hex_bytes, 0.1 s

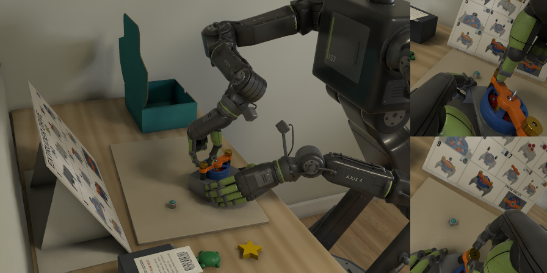R 23 620 1015, 0 100 -1, -99 0 -15, 6, tips 14 31 124, 16 59 125, 6 45 63, -10 43 56, -22 41 51. L 82 681 1025, -62 54 57, 68 1 73, 96, tips 17 15 121, 22 -112 120, 5 -111 124, -11 -103 122, -28 -104 103. Base. Camera 1529, 2 48 88, 100 -5 0

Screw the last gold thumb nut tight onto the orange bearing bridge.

7FB7F980B7FE7FDA86FFF800800800800800800800800800800800800800800800800800800800800800000800800800800800800800800800800800800800800800800800800
